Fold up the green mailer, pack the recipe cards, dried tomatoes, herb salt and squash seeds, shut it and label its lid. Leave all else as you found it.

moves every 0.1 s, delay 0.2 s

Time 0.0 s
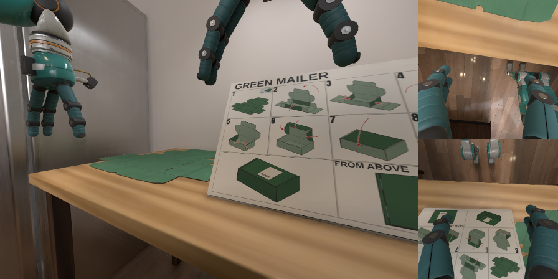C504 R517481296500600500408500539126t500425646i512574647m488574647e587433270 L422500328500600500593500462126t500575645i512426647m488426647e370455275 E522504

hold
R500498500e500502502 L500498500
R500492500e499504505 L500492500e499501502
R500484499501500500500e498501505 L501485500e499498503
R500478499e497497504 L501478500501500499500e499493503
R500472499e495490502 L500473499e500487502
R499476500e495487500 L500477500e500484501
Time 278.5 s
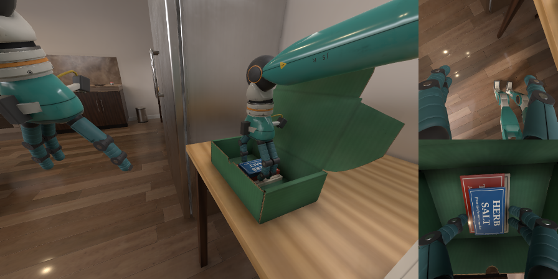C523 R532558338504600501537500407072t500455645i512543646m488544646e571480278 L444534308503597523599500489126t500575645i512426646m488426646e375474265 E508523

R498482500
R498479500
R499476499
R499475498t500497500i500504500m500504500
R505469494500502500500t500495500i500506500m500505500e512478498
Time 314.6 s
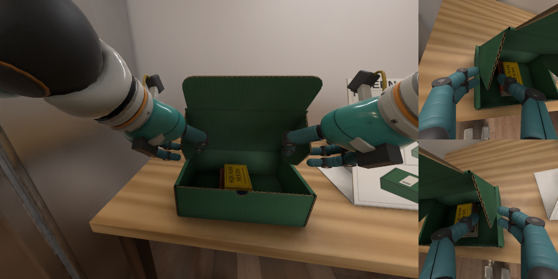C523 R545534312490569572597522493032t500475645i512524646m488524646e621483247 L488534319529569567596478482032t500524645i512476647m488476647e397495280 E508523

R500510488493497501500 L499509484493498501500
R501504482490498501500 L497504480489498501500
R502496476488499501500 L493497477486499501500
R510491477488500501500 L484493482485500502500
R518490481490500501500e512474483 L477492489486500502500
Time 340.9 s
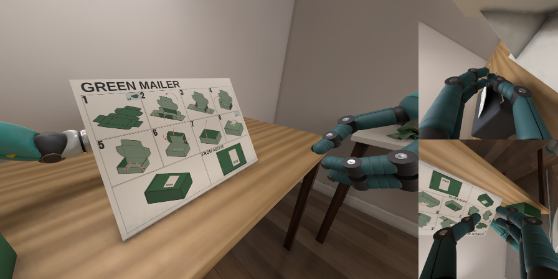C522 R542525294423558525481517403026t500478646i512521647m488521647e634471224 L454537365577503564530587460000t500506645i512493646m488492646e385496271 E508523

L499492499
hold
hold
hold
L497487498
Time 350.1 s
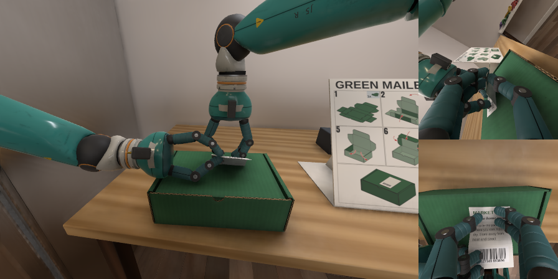C522 R512544330500600500600500494020t500481645i512518647m488518646e566473280 L503535316600503499497588453000t500506645i512493646m488493647e397488283 E508523

R501505500500500503500t500498501 L500498501t500503500i500497500m500496500
R501505500499500503500 L500497502t500504500i500496500m500495500
R500505500499500502500t500498501i500501501 L500497503t500509500i500492500m500492500
Ri500502501 L500497503t500512500i500492500m500492500
Rm500501501 L500496503t500512500i500493500
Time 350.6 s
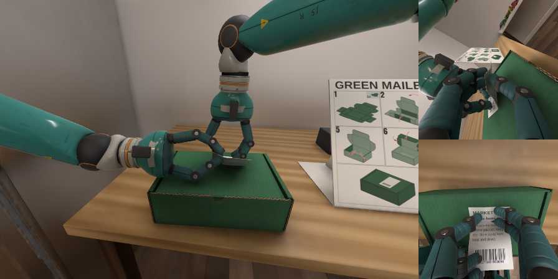C522 R512544330497600501600503494020t500481645i512517646m488518646e568474280 L504534316600502499497588453002t500509645i512490646m488490646e397488283 E508523

Ri500502502 L500497503t500510500m500496500
R500505500500499499500m500501501 L500498499
R499505500499499498500 L499498485
R499505500499500497500t500499501i500503502 L496497472
L485494471t500497500
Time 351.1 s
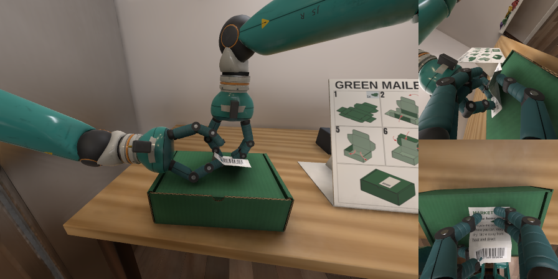C522 R512544330497600501600503494020t500480645i512517646m488518646e568474280 L504533316600503499497588453025t500524645i512482646m488482646e397487283 E508523

Rm500502501 L473491477t500501500i500499500m500499500
L465487488t500496499i500501499m500502499
L461484497t500501500i500495500m500495500
L460481503e481473485
L462480506t500504501i500493501m500493501
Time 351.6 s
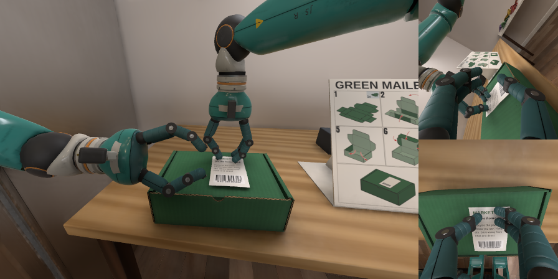C522 R512544330500600501600500494021t500480646i512518647m488518647e566473280 L493529304600503500497588453026t500524645i512482646m488482646e384482275 E508523

Rt500499500 L468482506
Ri500503501 L474486505m500497500
L485492504
L495497502
hold
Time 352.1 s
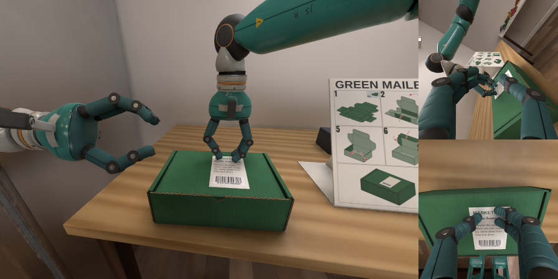C522 R512544330500600501600500494021t500480646i512518646m488518647e566473280 L474519306600503499497588453034t500526646i512475647m488475647e376470266 E508523

Ri500504502
Rm500502500
hold
hold
L501501501
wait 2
Rm500500501
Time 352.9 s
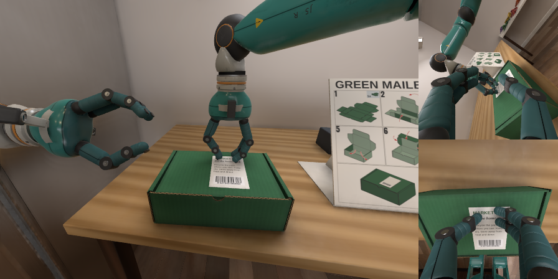C522 R512544330500600501600500494021t500480645i512518646m488519647e566473280 L473518306600502499497588453035t500527646i512475647m488475647e375469266 E508523

Ri500505502
R501501499
R500494497m500499500
R500489493
R500488487t500501500i500499500
R500495483i500497499
R499503483e509496498
R499508486
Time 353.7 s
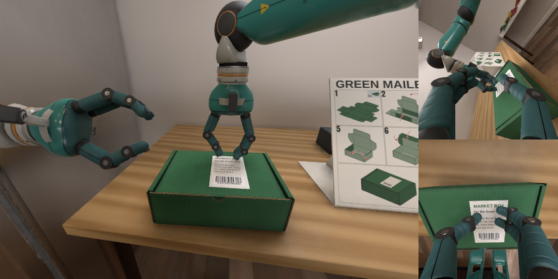C523 R512540327500600500600500494024t500480646i512522648m488519647e569471280 L473518306600502499498588453035t500527646i512475647m488475647e375469266 E508523

R499510492
R500511496i500499499
R500510498
R500507500
R500506500
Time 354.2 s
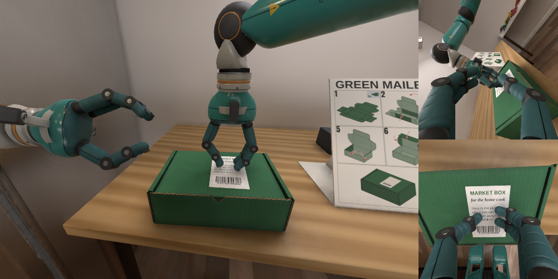C523 R512543321500600500600500494021t500481646i512519647m488519647e572471279 L473518306600502499498588453035t500527646i512475647m488475647e375469266 E508523

R500506500499500499500t500499500
R499506500499500497500
R499506500499500496500
R500506500500500497500i500499501
R501505500
